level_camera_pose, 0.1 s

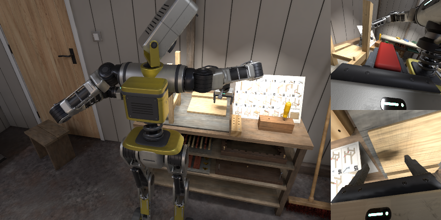R 364 765 1300, 9 95 31, -96 0 27, 100. L -176 563 1109, 100 -3 -9, -9 0 -100, 42. Base. Camera 1620, -2 53 85, 100 4 0
R591691575509595531404500527100 L456641527600497491491500400042 B500500500

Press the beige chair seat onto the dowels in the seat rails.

R588692583511592538404500527103 L456640527600497491491500400032
